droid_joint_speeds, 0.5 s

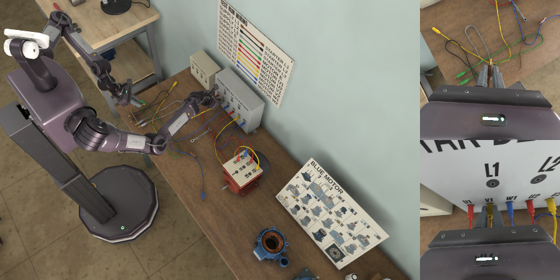R joints 37 13 -35 54 -5 -42 43, 747 -187 84, 70 -6 -71, -9 -100 0, 11. L joints 78 49 -113 131 -32 -44 107, 380 49 155, 44 -35 -83, -62 -78 0, 11. Torso joints 833. Base. Camera 16 -936 1520, 32 37 -87, 75 -66 0

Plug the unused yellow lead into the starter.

[0.00, 0.00, 0.00, 0.00, 0.00, -0.01, 0.00, 0.79, 0.00, 0.00, 0.00, 0.00, 0.00, 0.00, 0.00, 1.00, 0.000, -0.001, 0.000, -0.001]
